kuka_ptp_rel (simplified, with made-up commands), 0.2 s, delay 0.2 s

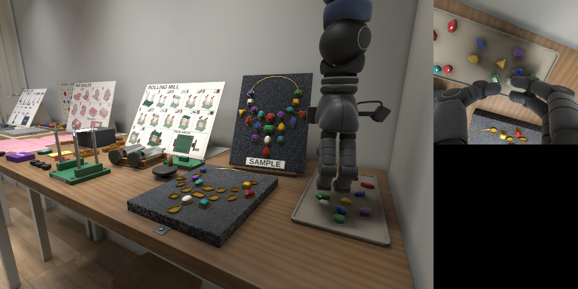R joints -10 97 -109 98 28 0 -45, -139 -828 46, 0 0 -100, -68 74 0, 15, tips 0 -20 159, 15 18 160, -15 17 160. Torso joints 947. Base. Camera -388 -424 228, 84 -50 -23, -51 -86 -1

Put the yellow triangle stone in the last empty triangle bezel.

PTP_REL {A1 -0.79, A2 -0.83, A3 0.27, A4 -2.06, A5 0.47, A6 1.13, A7 -9.64}
GRIP(14.2)
